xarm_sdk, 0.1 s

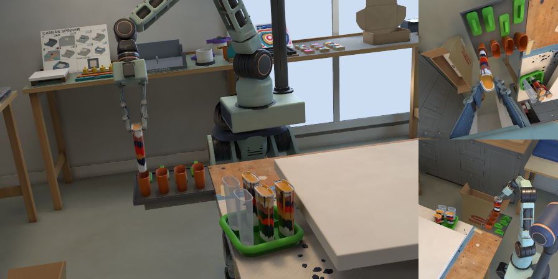R 354 -433 217, 49 -3 -87, 5 100 0, 30. Base. Camera 1758 -414 632, -94 13 -33, 17 98 -10
arm.set_servo_cartesian([354.1, -433.2, 216.9, -179.9, 29.6, 177.0])
arm.set_gripper_position(184)
base.move(0.0, 0.0, 0.0)

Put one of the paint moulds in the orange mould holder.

arm.set_servo_cartesian([356.2, -434.0, 192.9, -179.8, 29.6, 177.0])
arm.set_gripper_position(165)
base.move(-0.2, -0.2, 0.0)
